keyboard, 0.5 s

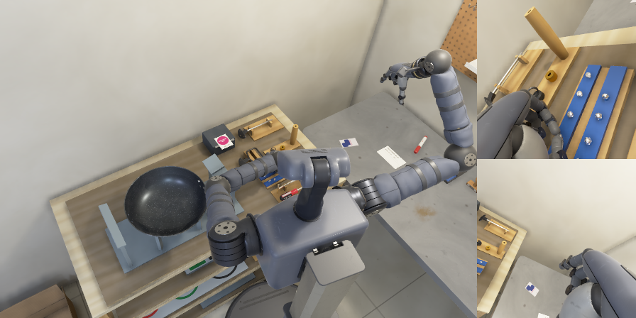R 550 918 1039, 0 100 0, -35 0 94, 72, tips 15 -12 123, 15 106 124, 6 44 74, -10 40 66, -21 39 59. L 204 1446 1094, 0 100 1, -6 1 -100, 0, tips 18 -35 106, 19 -52 108, 7 -44 67, -10 -42 59, -22 -41 54. Base. Camera 1478, 1 78 62, 100 -2 0

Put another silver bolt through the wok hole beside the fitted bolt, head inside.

R> x1 L> d1 r1 middle 0 0 -2
